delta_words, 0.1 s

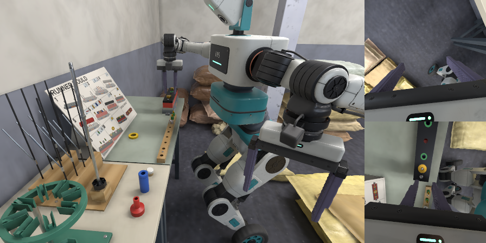R -62 315 1015, 0 100 0, 100 0 -9, 40. L 216 334 301, 0 100 0, -83 0 55, 128. Base. Camera 450, 0 44 90, 100 -1 0

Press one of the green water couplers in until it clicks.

R right 11 down 12 near 42 tipaway 0 L right 0 B500500500
